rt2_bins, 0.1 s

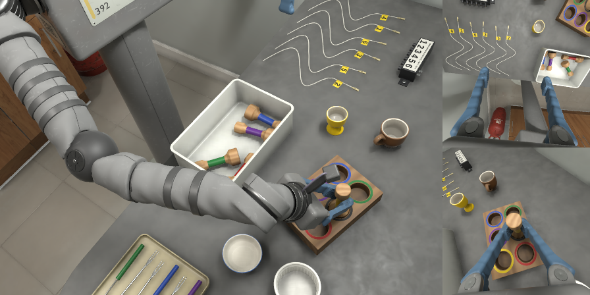R 714 39 87, 18 69 -70, 97 -26 0, 16. L 404 280 308, 0 0 -100, 15 -99 0, 124. Camera 898 -313 860, -49 29 -82, 67 73 -14

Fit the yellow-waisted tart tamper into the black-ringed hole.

0 128 128 127 128 128 128 255 128 128 128 128 128 128 0
